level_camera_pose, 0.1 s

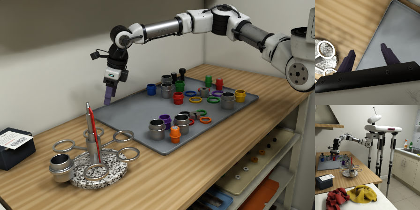R -193 410 990, -29 96 3, 10 0 99, 67. Base. Camera 541, -2 41 91, 100 5 0
R452602497471596503510500599067 B500500500

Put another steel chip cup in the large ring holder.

R459604510470595503510500599067
